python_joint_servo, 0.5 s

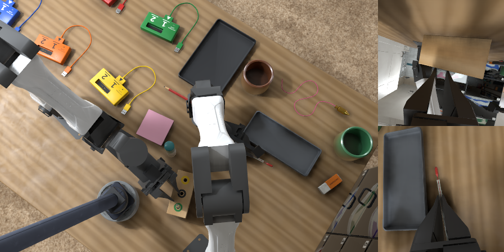R joints 51 34 100 67 118 -51, 327 -150 14, 17 -54 -82, -96 -29 -1, 6. L joints 80 -5 149 -29 84 -3, 111 -89 66, 5 -91 -41, 100 6 -1, 20. Camera 107 -165 1002, 16 18 -97, 71 -70 -1
right.servo_j([0.883, 0.586, 1.749, 1.164, 2.067, -0.885])
right.gripper.move(0.006)
left.servo_j([1.398, -0.096, 2.595, -0.498, 1.461, -0.044])
left.gripper.move(0.020)

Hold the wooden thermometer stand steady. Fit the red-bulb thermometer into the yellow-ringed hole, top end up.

right.servo_j([0.883, 0.492, 1.747, 1.208, 1.998, -0.920])
right.gripper.move(0.002)
